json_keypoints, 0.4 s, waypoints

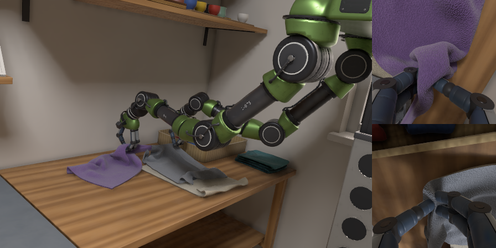R 716 -33 76, 10 9 -99, -99 5 -9, 0, tips 0 -8 142, 12 9 146, -12 8 145. L 772 214 75, 10 -1 -100, 97 20 9, 3, tips 0 5 140, 12 -13 146, -12 -17 147. Base. Camera -284 1087 533, 63 -74 -23, -73 -67 13
{"right": {"points": [704.7, -44.2, 195.0, 726.2, -33.7, 77.0, 706.3, -32.7, 75.1], "thumb": [0.0, -8.0, 142.5], "index": [11.5, 8.7, 145.6], "middle": [-11.5, 8.2, 144.9]}, "left": {"points": [760.2, 215.2, 194.1, 782.9, 216.2, 75.7, 760.9, 211.7, 73.6], "thumb": [0.0, 4.6, 140.1], "index": [11.5, -12.9, 145.8], "middle": [-11.5, -17.2, 146.5]}, "base": [0.0, 0.0, 0.000]}

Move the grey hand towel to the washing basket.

{"right": {"points": [704.2, -52.3, 193.2, 725.0, -44.4, 74.8, 705.1, -43.3, 73.1], "thumb": [0.0, 10.9, 132.3], "index": [11.5, -7.0, 137.3], "middle": [-11.5, -7.4, 137.8]}, "left": {"points": [762.6, 235.2, 196.2, 784.5, 237.9, 77.8, 765.0, 233.8, 75.8], "thumb": [0.0, -8.1, 133.0], "index": [11.5, 4.4, 138.1], "middle": [-11.5, 5.3, 137.2]}, "base": [0.0, -0.1, 0.000]}
